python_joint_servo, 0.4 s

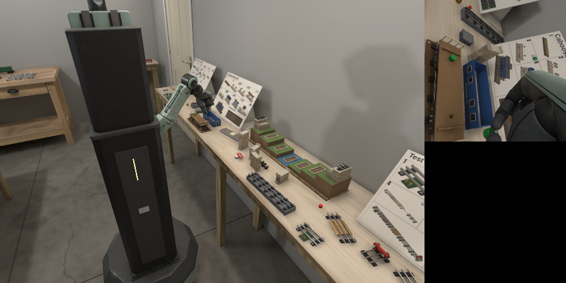R joints 80 13 126 10 -98 -41, 200 -503 119, -22 -26 -94, 76 -65 0, 2, tips 22 38 129, 25 63 131, 8 54 76, -14 52 67. Torso joints 634. Base. Camera -1053 45 692, 79 -36 -50, -42 -91 -1
arm.servo_j([1.398, 0.225, 2.194, 0.174, -1.709, -0.714])
arm.gripper.move(0.002)
arm.move_thumb(0.022, 0.038, 0.129)
arm.move_index(0.025, 0.063, 0.131)
arm.move_middle(0.008, 0.054, 0.076)
arm.move_ring(-0.014, 0.052, 0.067)
torso.move(0.634)
base.move(0.000, 0.000, 0.000)

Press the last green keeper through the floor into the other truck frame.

arm.servo_j([1.287, 0.128, 2.160, 0.062, -1.565, -0.612])
arm.gripper.move(0.000)
arm.move_thumb(0.023, 0.043, 0.127)
arm.move_index(0.026, 0.058, 0.128)
arm.move_middle(0.008, 0.053, 0.077)
arm.move_ring(-0.014, 0.051, 0.068)
